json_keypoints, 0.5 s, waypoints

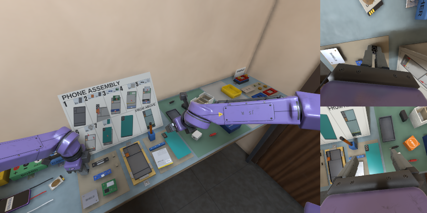R 544 -195 952, 57 6 -82, 23 -97 8, 94. L 500 224 818, 0 0 -100, 100 -8 0, 14. Base. Camera 132 -19 1449, 73 -17 -66, -22 -97 0
{"right": {"points": [475.7, -202.5, 1050.4, 531.0, -139.7, 947.2, 557.1, -250.2, 956.8]}, "left": {"points": [500.2, 223.8, 937.6, 516.6, 222.5, 817.6, 483.1, 225.3, 817.7]}, "base": [0.0, 0.0, 0.000]}

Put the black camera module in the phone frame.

{"right": {"points": [475.8, -202.6, 1050.4, 531.0, -139.7, 947.2, 557.2, -250.3, 956.8]}, "left": {"points": [504.1, 212.7, 959.6, 519.5, 211.3, 839.5, 487.8, 214.6, 839.6]}}
